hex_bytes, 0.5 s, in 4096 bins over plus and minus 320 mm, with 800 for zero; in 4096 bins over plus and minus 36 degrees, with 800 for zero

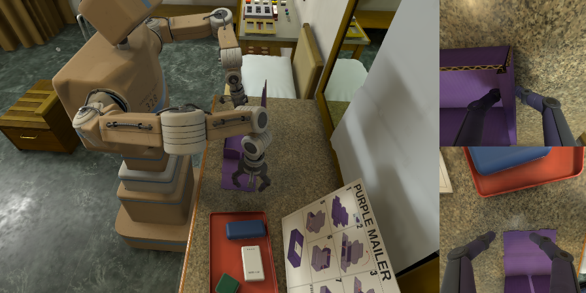R 101 733 465, 0 100 0, -98 0 22, 59, tips 0 -39 146, 0 37 147. L 111 765 837, 25 97 -7, 14 3 99, 2, tips 0 9 143, 0 -10 144. Base. Camera 785, 0 75 66, 100 0 0

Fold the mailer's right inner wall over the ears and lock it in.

80E8018848018137F8874800800800800800800800800800800800800FFA8008008008008087FA800800800
